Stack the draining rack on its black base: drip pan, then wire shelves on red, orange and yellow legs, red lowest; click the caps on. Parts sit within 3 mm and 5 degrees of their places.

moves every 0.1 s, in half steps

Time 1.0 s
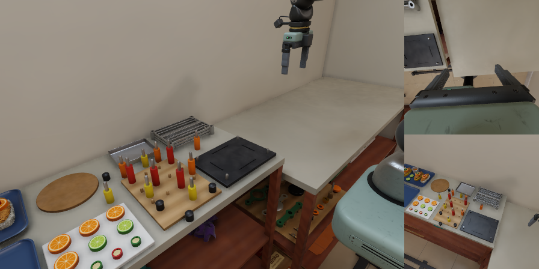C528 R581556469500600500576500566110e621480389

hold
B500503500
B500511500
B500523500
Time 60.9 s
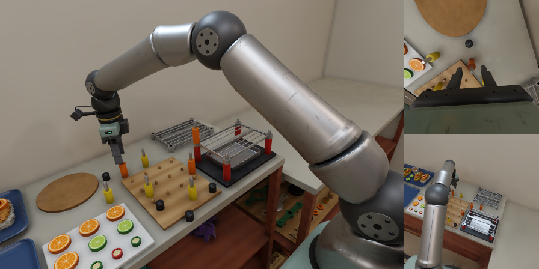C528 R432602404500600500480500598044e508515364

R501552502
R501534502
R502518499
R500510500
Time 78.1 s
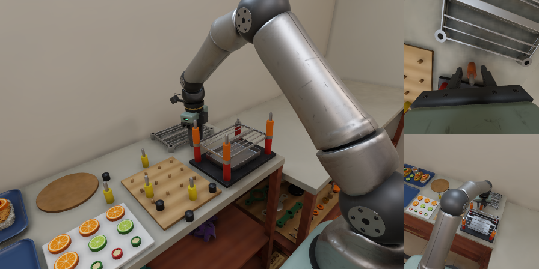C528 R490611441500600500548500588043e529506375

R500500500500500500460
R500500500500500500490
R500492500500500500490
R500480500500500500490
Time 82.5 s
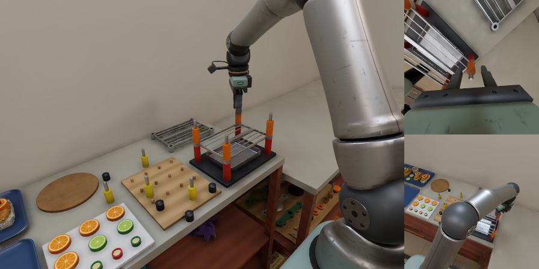C528 R527584451500600500498500600044e553493370

R452474525500496500500
R433496536500488500500
R429512538500480500500
R441516530500472500500
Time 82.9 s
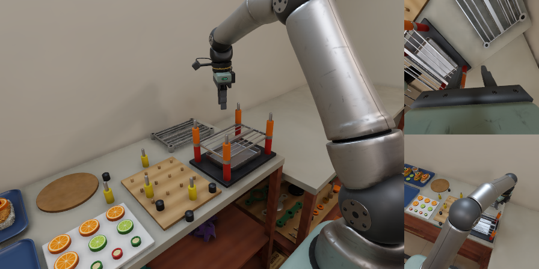C528 R513583458500600500487501599044e547499376

R455516521501466502481
R457518522501464502500
R457520522500466500500
R456522523500466500500
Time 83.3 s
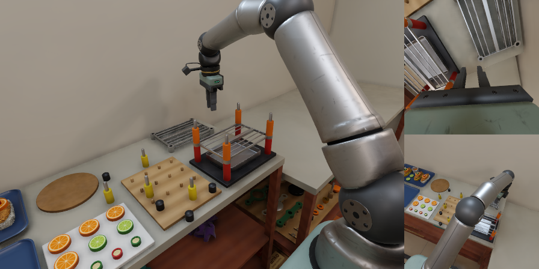C528 R504587463500600499461501592025e543506383

R456522523503464501500
R457522522503464501500
R450524526500470500500
R437534534500478500500
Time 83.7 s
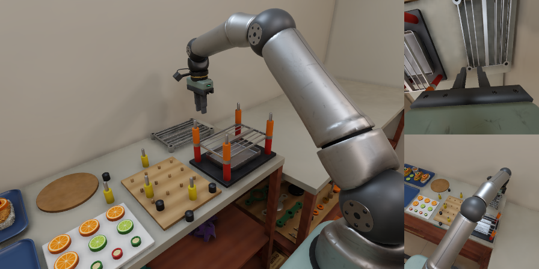C528 R493592469500600500439500580025e538515390

R433540536500486500500
R443538529
R461530521
R480518509
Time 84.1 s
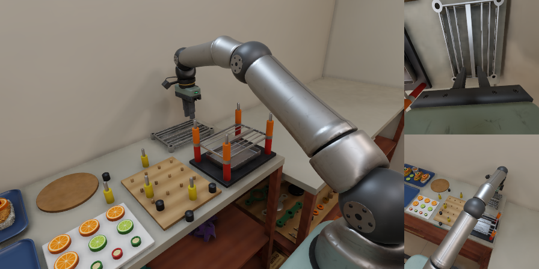C528 R482600474500600500436500577025e529532397

R495508504
hold
hold
hold
hold
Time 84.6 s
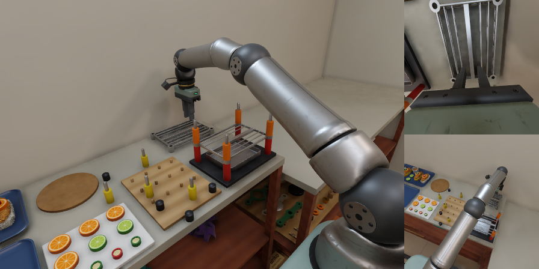C528 R482600474500600500436500577025e529533398

hold
R500512500
R498528501
R498546501
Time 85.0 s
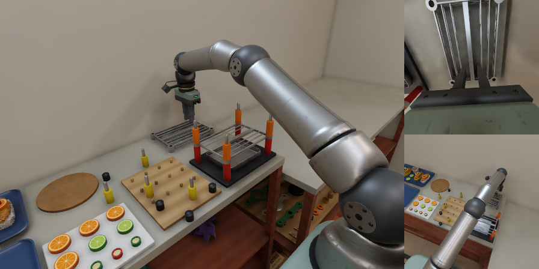C528 R482605475500600500436500577025e529534398

R500552500
R500544500
R500534500
R500520500
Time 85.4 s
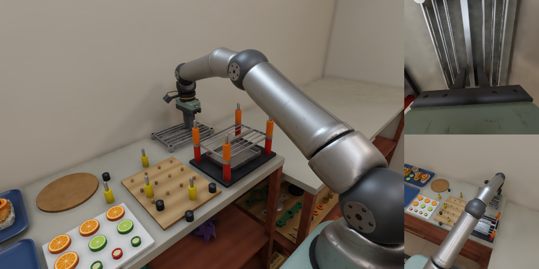C528 R482614474500600500436500577025e528536399

hold
R500502500
R500500500500500500475
R500500500
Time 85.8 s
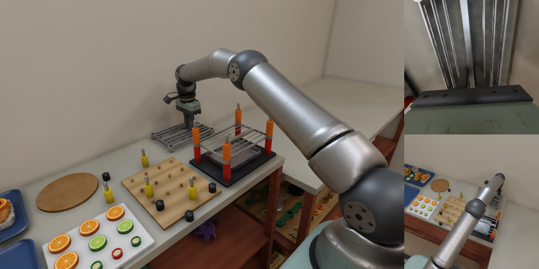C528 R482614474500600500436500577011e528537399

hold
hold
R500498500
R500486500
R500470500
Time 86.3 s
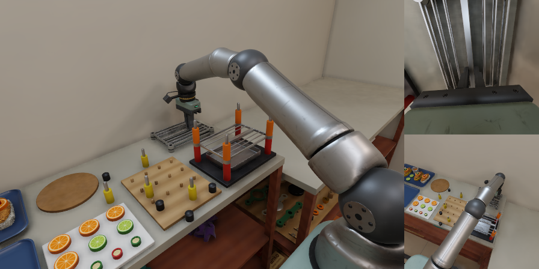C528 R482612475500600500436500577011e528536399

R500444500
R501422497
R509404491
R516396483
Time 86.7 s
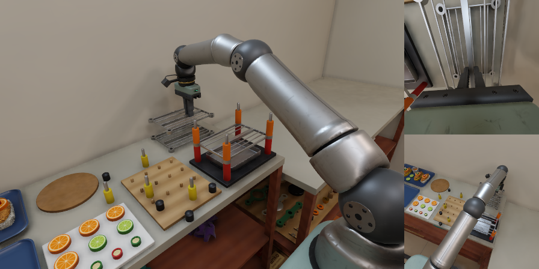C528 R483594473500600500436500577011e529531397

R528398471
R539408460500498500500
R552422447
R562438435
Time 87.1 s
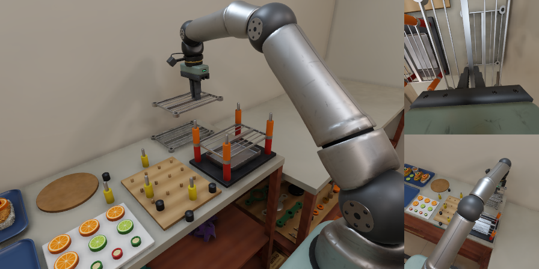C528 R493576463500600501435500576011e537513387

R571458429
R573474426498498501500
R576486422e548430420
R578492421
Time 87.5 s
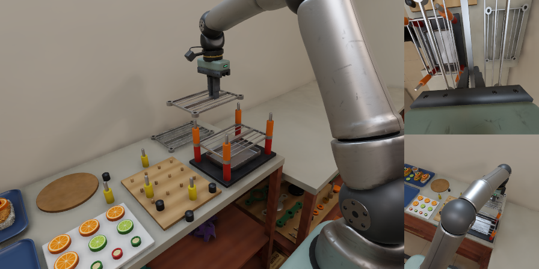C528 R509571446500600501435499576011e549494370

R578496421
R577498424
R568502433
R555506443
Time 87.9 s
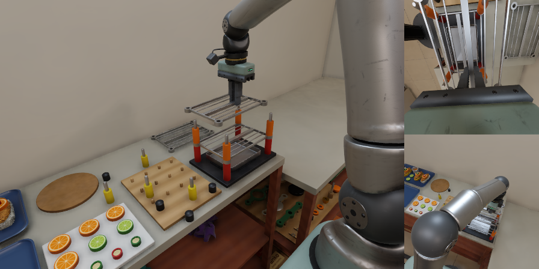C528 R525571431500600501435499576011e559484353

R535508466
R515506484
R503504496
hold
hold
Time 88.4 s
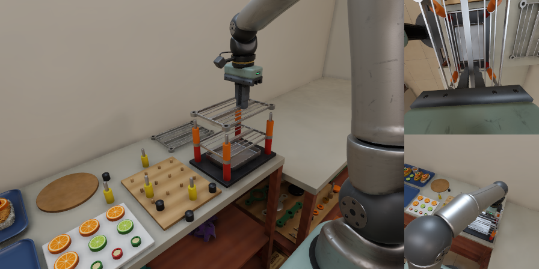C528 R529572427500600500435500576011e561483348

hold
hold
R502512499
R503526501
R501532502
